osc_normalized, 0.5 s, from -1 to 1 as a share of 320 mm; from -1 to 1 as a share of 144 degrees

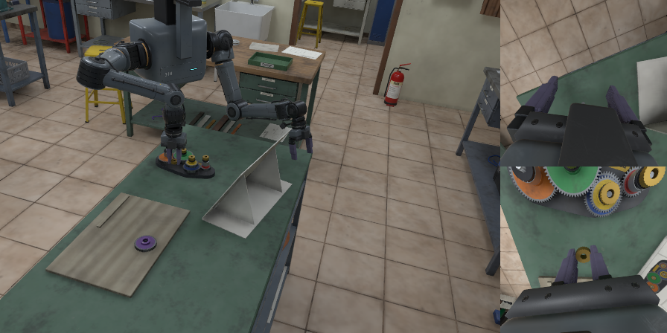R 389 -232 112, 1 0 -100, 70 72 1, 26. L 607 313 76, 34 0 -94, 0 -100 0, 94. Base. Camera 1642 -993 1031, -61 58 -54, 65 76 8

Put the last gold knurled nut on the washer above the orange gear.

[0.000, 0.000, 0.000, 0.000, 0.000, 0.000, 1.00, 0.000, 0.000, 0.000, 0.000, 0.000, 0.000, -1.00, -0.090, 0.129, -0.028]
